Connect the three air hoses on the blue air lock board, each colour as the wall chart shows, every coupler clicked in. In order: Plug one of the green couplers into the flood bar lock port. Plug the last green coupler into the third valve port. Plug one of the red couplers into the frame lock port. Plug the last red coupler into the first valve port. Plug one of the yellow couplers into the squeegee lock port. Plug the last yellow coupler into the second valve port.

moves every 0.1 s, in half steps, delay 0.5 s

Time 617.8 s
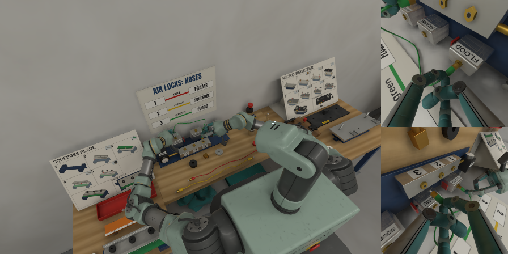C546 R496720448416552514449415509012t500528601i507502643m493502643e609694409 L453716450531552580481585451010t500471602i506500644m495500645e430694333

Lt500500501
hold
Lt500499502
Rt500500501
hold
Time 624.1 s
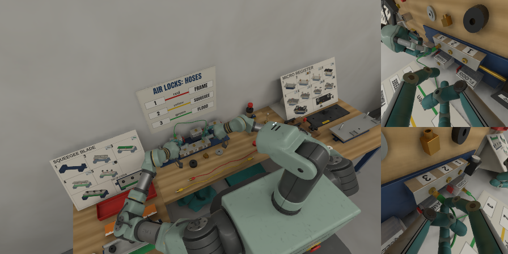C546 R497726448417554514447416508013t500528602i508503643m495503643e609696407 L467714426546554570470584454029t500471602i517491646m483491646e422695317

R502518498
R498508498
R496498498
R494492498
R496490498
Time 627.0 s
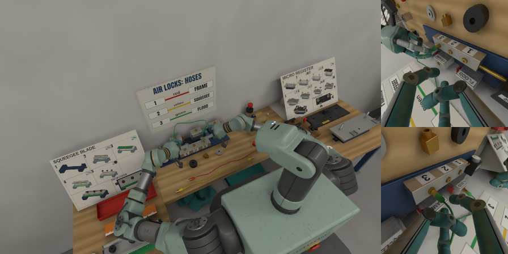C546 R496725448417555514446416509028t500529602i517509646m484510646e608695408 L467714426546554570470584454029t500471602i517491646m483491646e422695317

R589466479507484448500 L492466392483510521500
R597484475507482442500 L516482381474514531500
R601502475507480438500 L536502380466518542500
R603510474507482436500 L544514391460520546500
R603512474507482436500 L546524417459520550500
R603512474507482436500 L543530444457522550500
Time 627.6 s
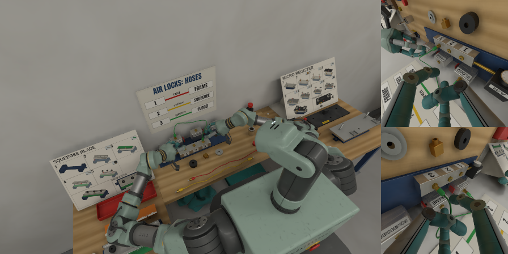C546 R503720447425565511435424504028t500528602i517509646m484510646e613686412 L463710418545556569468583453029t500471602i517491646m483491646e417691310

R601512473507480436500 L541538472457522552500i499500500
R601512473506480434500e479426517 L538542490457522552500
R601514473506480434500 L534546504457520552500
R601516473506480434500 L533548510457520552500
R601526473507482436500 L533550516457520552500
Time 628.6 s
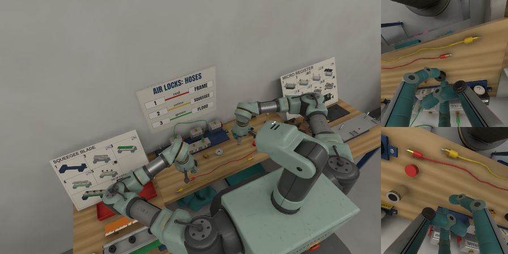C546 R548724436504599511403506476028t500528602i517509646m484510646e615654421 L475721390503599516419512442028t500471602i516491646m483491646e419669337

R520530491501496486500 L514532507483510523500
hold
hold
L500498496500500500500
hold
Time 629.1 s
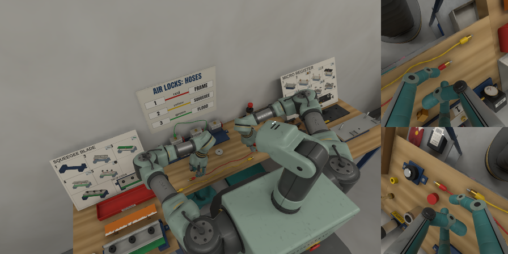C546 R567734432538591517415542467028t500528602i517509646m484510646e609652422 L481733394466593488416464460028t500471602i516491646m483491646e443663364

hold
R506508502 L496508496
R508516504 L492518494
R510524505500498500500 L490524493500498500500
R506522504 L492524492
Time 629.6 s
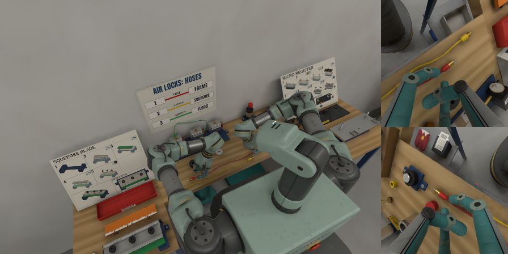C546 R569738431543588518419547466028t500528602i517509646m484510646e607654422 L483738395456588483418453466028t500471602i516491646m483491646e452662369

R504518500 L496518494
R502512498 L498514496
hold
Ri500502501m500501501 Li501499501m500499501
Ri500503502m499503502 Li501498502m500497502
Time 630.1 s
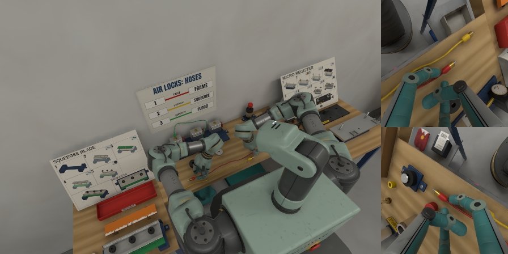C546 R570740432543588518419547465028t500529602i517509646m484510646e607655422 L482740394456588482419453466028t500471602i516491646m483491646e452664369

Ri501505502m499504502 Li502496502m500496502
Ri501506502m499505502 Li503495502m500495502
Ri490498500m509498500 Li503494502m499493502
Ri485494495m514494495 Li503493502m499492501
Ri487495495
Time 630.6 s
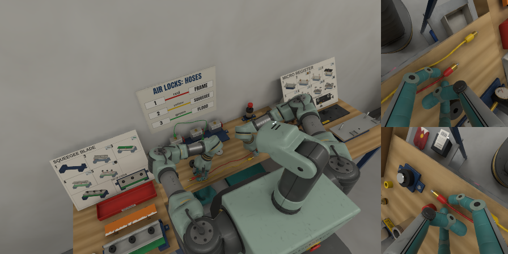C546 R571743432543588519419547465027t500528602i516508646m484508646e607657422 L481743394456588482419453466027t500471602i516492646m483492646e452666369

Ri492496495m508496495
Ri492497496m507498497
Ri490497495m509498496
Rt500500498i489497495m510497496
Ri489496495m511497495
Ri488496494m511496494
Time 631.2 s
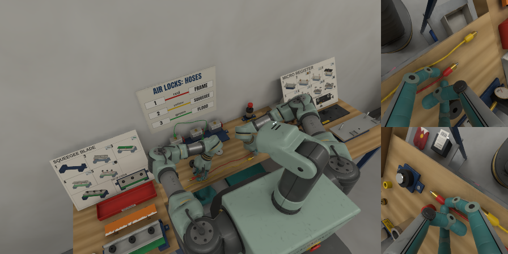C546 R571744432543588519419547465015t500528602i507504645m492504645e607658422 L481743394456588482419453466028t500471602i517491647m485490646e452666369

hold
Ri488496493
Rt500500501i488496494m512498495
Ri487496494
Rt500500502i487496493
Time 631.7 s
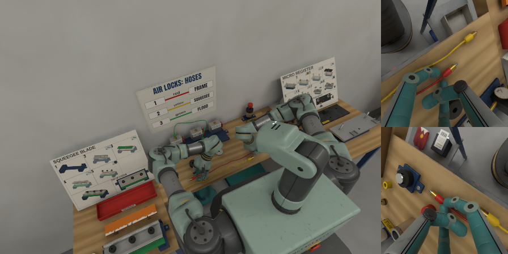C546 R571744432543588519419547465013t500528601i506502645m492502645e607658422 L481743394456588482419453466028t500471602i516491647m485490646e452665369

hold
Ri487496493 Li491505500m508506500
Rt500500498 Li486508494m513509494
Ri486495493 Li487507494m512508494
Li491505494m508505495
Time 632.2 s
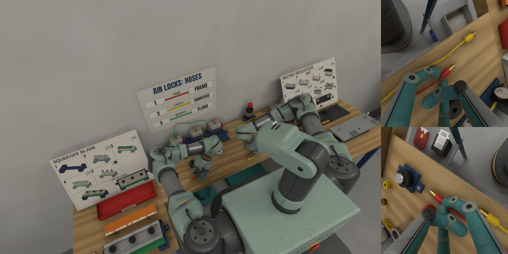C546 R571744432543588519419547465012t500528601i506500645m492500645e607658422 L481743394456588482419453466028t500471602i516491647m485490646e452665369

Rm512499494 Li492503496m507503497
Li491503496m508503496
Rt500500501 Lt500501499i491503496m509504496
R500498498m512499494 Lt500501498i490504495m510504495
Rt500500502i486495493m513498494 Lm510504495
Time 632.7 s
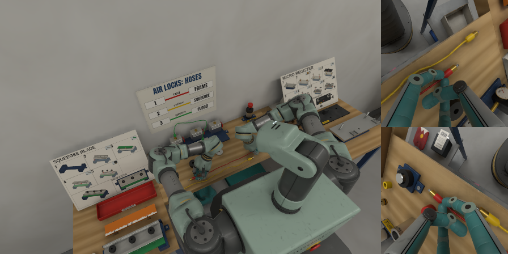C546 R571744432543588519419547465011t500528601i505500645m492500645e607658422 L481743394456588482419453466015t500471602i509497644m491497644e452666369

Li489504495m510504495
Rm513497494
Rt500500498m514496493
hold
Rm514496493
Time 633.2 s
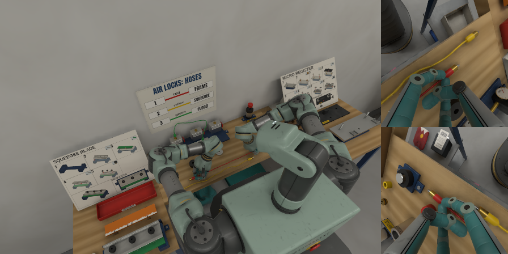C546 R571743432543588519419547465011t500529601i504499645m492499645e607657422 L482743394456588482419453466013t500472601i508498644m492498644e452666369

R498494500500502502500i486495492m514496493 L496494498502500498500
R486482505500504508500 L492480506508498492500
R471466512501508518500t500500501m514496493 L487462515513494485500
R449446519501512528500m514496493 L483444523519490477500
R433432522500514536500t500500502i486496493 L484432529522490471500
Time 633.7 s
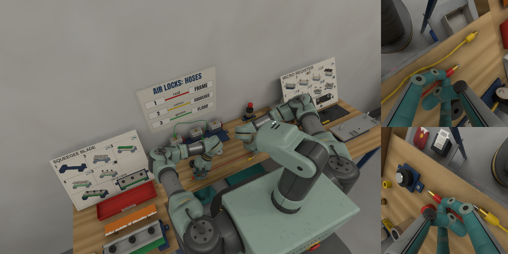C546 R571744432543588519419547465011t500528601i503499646m491499646e607658422 L482743394456588482419453466013t500472600i507499644m492499644e452666369

R421422526500516540500 L482426531524488469500
R419418528500518544500 L482426533526488469500
R419418530500518544500t500500498 L482430533526488469500
R421424530500518546500 L484438533526488467500
R421434528500518544500t500499498i487498492 L482448533526488467500
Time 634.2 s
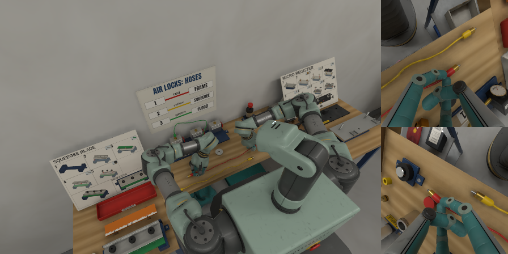C546 R567739434536592517414540468012t500529601i503496646m492497646e609656422 L480739397463592486417461461012t500472600i507501644m492500644e447664366

R423444528500518546500 L482456533526488467500
R423456526500518544500 L482464531526488469500
R425464526500518546500t500500501 L484472531526488469500
R425474526500518546500 L484478531526488469500
R427478526500518546500t500501502 L484482531526488467500
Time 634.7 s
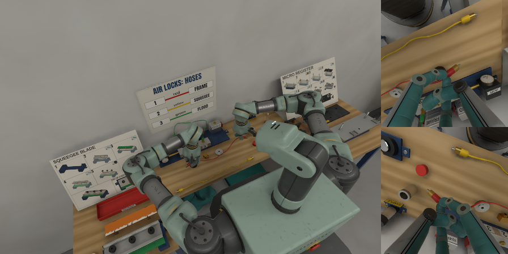C546 R547722441505599514402507481013t500528601i502495646m491496646e613653421 L477723406489599504415493448012t500472600i507501644m492501644e433661356

R427482526500520544500 L484486531528488466500
R427482526500520544500e488544495 L484490529528488466500
R427484526500520546500t500500498 L484492529528488468500
R427484524500518546500t500499498 L484494531526488469500
R427484524500518546500 L486496531526488469500
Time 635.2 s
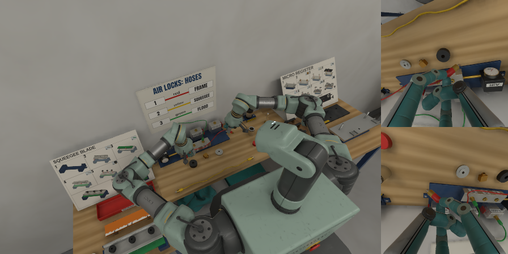C546 R531714447477596515403478493013t500528601i502495646m491496646e613658421 L474717413509597521421520442012t500472600i507501644m492501644e425666346

R427484526500518546500 L486498533526488467500
R423488528502518546500 L486500533526488467500
R419492528502518544500t500500501 L484504535526488467500
R415500527502516542500e439580475 L482510535526488469500
R417506526500516538500t500501502e426588466 L482516537526488469500
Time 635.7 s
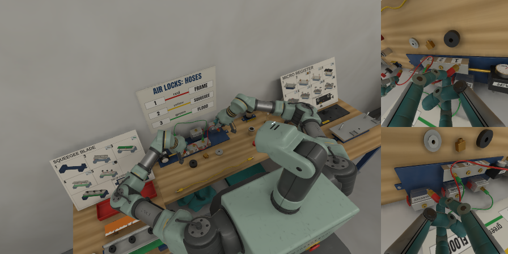C546 R513710454447582521417445508013t500528600i502495646m491496646e611668419 L471715421531585543436552443012t500472600i507501644m492501644e421677335

R429512524500512530500e424582464 L484520537525488473500
R445512519501510522500 L486522533521490477500
R469506512t500500498 L493516520513494485500
R488502503502504506500t500499498
R500496500
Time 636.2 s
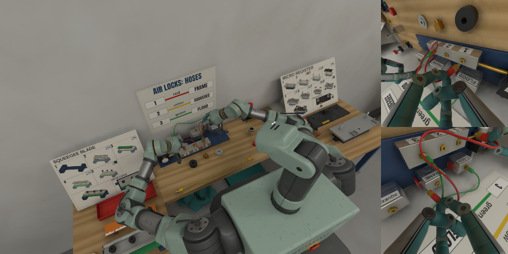C546 R495708460427562529440422517013t500528601i502495646m491495646e603681416 L468715429545566561457575450012t500472600i506501644m492501644e423690327

hold
L502496498
Rt500500501
R500498496
R500502496t500501502
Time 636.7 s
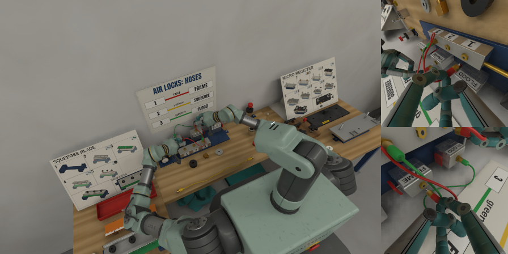C546 R485710464422553533451415520013t500528601i502495646m491495646e593693411 L465719435549552569470585457012t500472600i506501644m492501644e428699325

R498506494
R498508496
R500506496t500500498
R502506496
R502506496t500499498
R502506498
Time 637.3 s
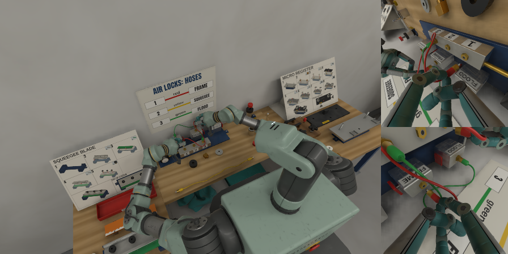C546 R485711464422552534452415520013t500528602i502495646m491495646e593693410 L465719435549552570470585457012t500472600i506501644m492501644e428699325

R502504498
Rt500500501
hold
Rt500501502
hold
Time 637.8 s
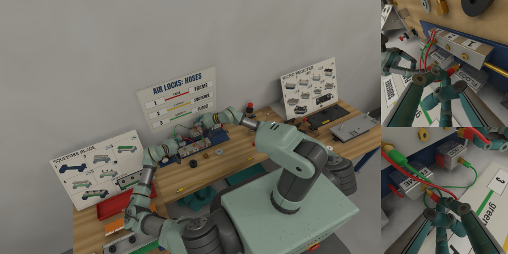C546 R485713463422552534452415520013t500528601i502495646m491495646e592695410 L465719435549552570470585457012t500472600i506501644m492501644e428699325

hold
Rt500499498
hold
hold
R502502500
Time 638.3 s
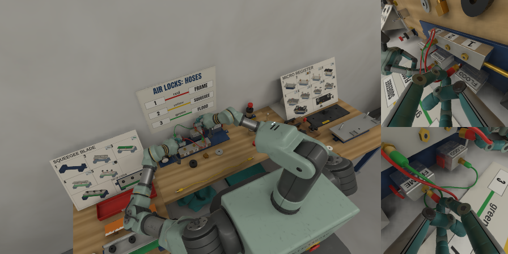C546 R485713463422552534452415520013t500528602i502495646m491496646e592695410 L465719435549552570470585457012t500472600i506501644m492501644e428699325

hold
R502508500t500501501
R504512498
R506518498t500501502
R508522496t500500501
R508528498
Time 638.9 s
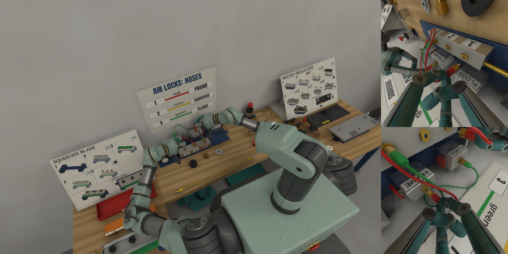C546 R485713463422552534452415520012t500528600i502495646m491496646e592695410 L465719435549552570470585457012t500472600i506501644m492501644e428699325

R508530496t500499498 L502498500
R508532496
R508532496i487492491
R506532498m514491492
R506528498
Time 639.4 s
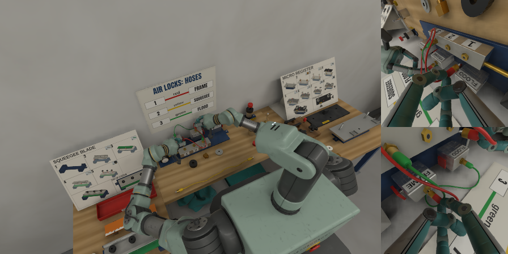C546 R485715463421552534452414520011t500528602i502498646m492498646e592696409 L465719435549552570470585457012t500472600i506501644m492501644e428699325

Rt500500501m514491492
Rt500501501
R500518498t500501502
R498510500496500496500
R496502500
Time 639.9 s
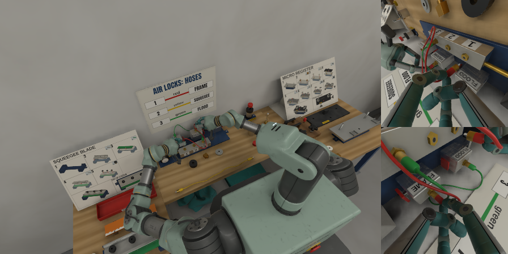C546 R486717463421551534453414519010t500528600i503502647m492502647e593698408 L465719435549552570470585457012t500472600i506501644m492501644e428699325

R494496500
R496494500
R496494498t500499498
R498496498
Rt500500499
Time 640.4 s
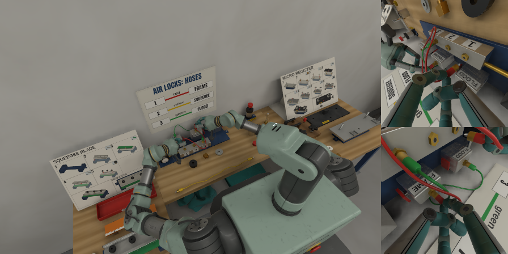C546 R486717463421551534453414519011t500528602i503502647m492503648e593698408 L465719435549552570470585457012t500472600i506501644m492501644e428699325

hold
Rt500500501
Rt500500501
Ri501506499m499508499
Rt500500501i505509501m496511501
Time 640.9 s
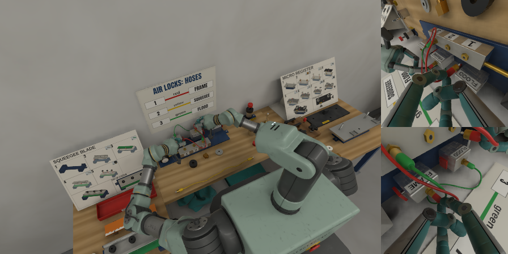C546 R485716464421552533452415520012t500528601i503496646m492497646e592696409 L465719435549552570470585457012t500472600i506501644m492501644e428699325

Rt500500498i505509500m495510500
Ri505510500m495510500
Ri506508500m494507501
Ri509508502m495503501
Rt500500501i508506502
Ri506504502
Rt500500502
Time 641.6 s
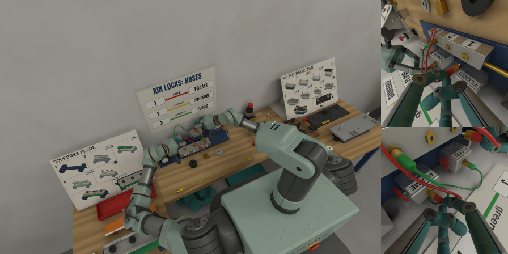C546 R485716464422553533452415520015t500528602i507501646m489504646e592696409 L465719435549552570470585457012t500472600i506501644m492501644e428699325

hold
hold
hold
hold
R504498498
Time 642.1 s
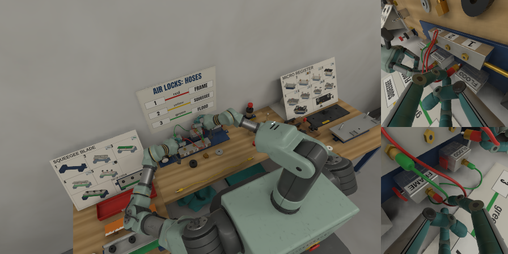C546 R485716464422552533452415520027t500528601i514508646m483510647e592696409 L465719435549552570470585457012t500472600i506501644m492501644e428699325

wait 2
R516486491500498500500 L504498498
R529474484500496500500 L504500498498498502500
R547462473500494500500 L506500496
R558460459500490498500e564482507 L508500496496500502500
R559476439500484498500e570488500 L508500496496500502500
R554498421498478498500e570498492 L506502496
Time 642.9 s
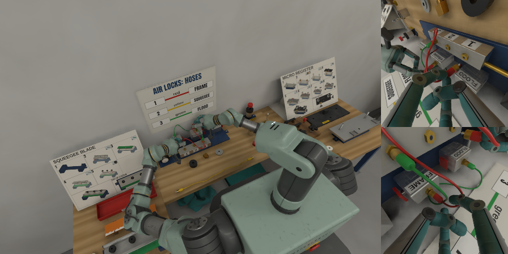C546 R485716464422552533452415520028t500528602i516509647m483510647e592696409 L465719435549552570470585457012t500472600i506501644m492501644e428699325

R542518416498478498500e557510485 L506502496496500504500
R532522422498480498500 L504502496
R525518437500484498500 L504500496
R519514451500486498500 L504500496498500502500
R512508469
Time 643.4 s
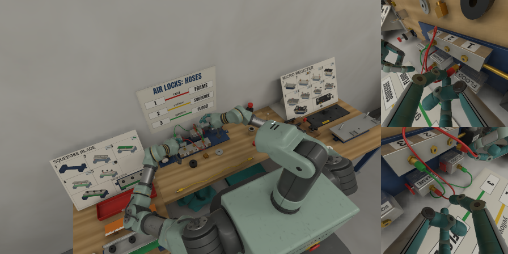C546 R495710456420553528450415517028t500528602i516509647m483510647e603694409 L466720435548554569469584455012t500472600i506501644m492501644e428698325

L502498498
hold
hold
hold
R502496498
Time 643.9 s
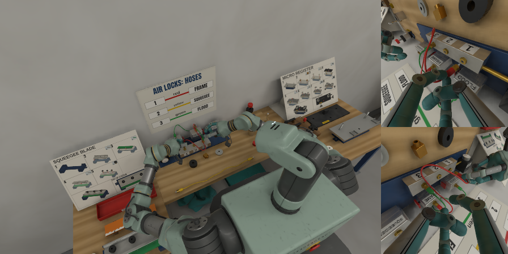C546 R502714441418554517447416511028t500528602i516509647m483510647e614696406 L467721434547557568467582454012t500472600i506501644m492501644e428698325

hold
hold
hold
hold
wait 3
L502504500
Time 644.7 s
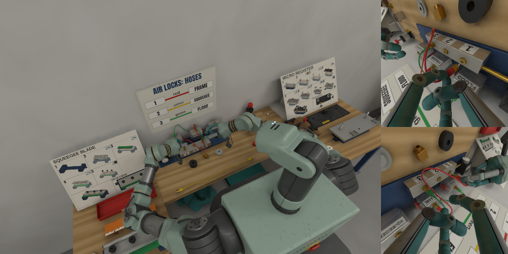C546 R502715440418555516446416510028t500528602i516509647m483510647e615697406 L467721434547557567467582454012t500472600i506501644m492501644e428698326

L502510500
L502512500
L502510500
L502506498
L502504498
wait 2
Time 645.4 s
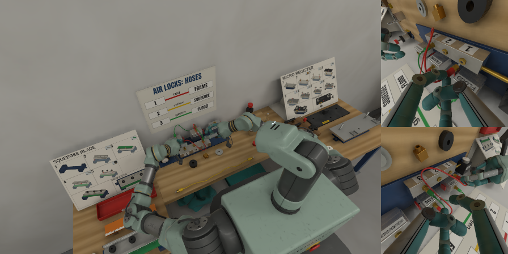C546 R502715440418555516446416510028t500528602i516509647m483510647e615697406 L467722434547557567467582454012t500472600i506501644m492501644e428698326

R500496498
hold
hold
L500500500
L498502502
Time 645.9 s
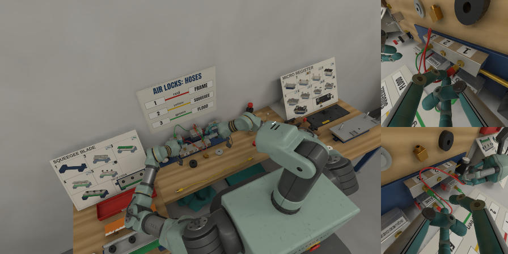C546 R502715440418555516446416510028t500528602i516509647m483510647e615697406 L467723435547557568467582454012t500472600i507501644m492501644e429699325

L496502504
L496502504
L496506502t500499502m510503495
L498510498m511504494
L498516496m511506494
L498520494t500500498m512507493
L496524494t500501498
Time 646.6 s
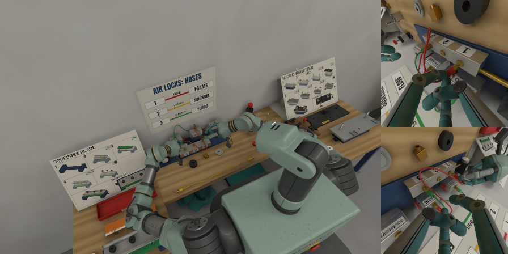C546 R502714440418555516446416510028t500528602i516509647m483510647e615697406 L466724435547557568467582454012t500472600i507501644m492500644e429699326

L496528492i490505494
L496530492
L498530492
L498526494
hold
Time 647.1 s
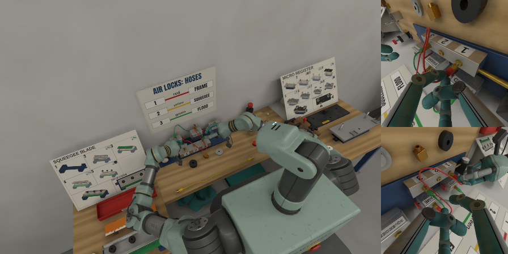C546 R502714440418554516446416510028t500528602i516509647m483510647e615697406 L466725435547556568467583454012t500471602i507499645m493499645e429700326

L500526496
L500522496t500499502
L502514498
L504506502t500500499
L504496504
